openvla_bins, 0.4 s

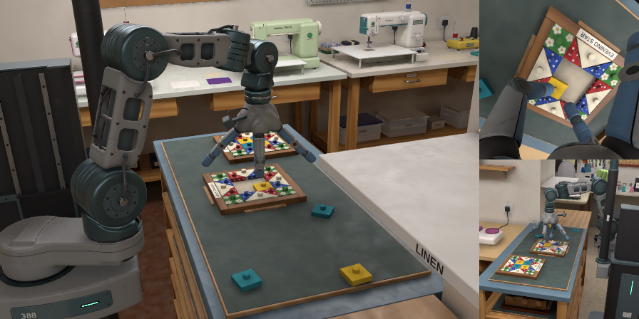R 46 15 1167, 3 92 39, -2 -39 92, 30, tips 0 -25 157, 124 0 138, 0 25 158, -124 0 138. Base. Camera 547, -4 -92 -39

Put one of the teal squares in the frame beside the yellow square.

179 144 87 129 169 146 49 128 128 128 128 128 128 128 128 128 128 128 128 128 128 128
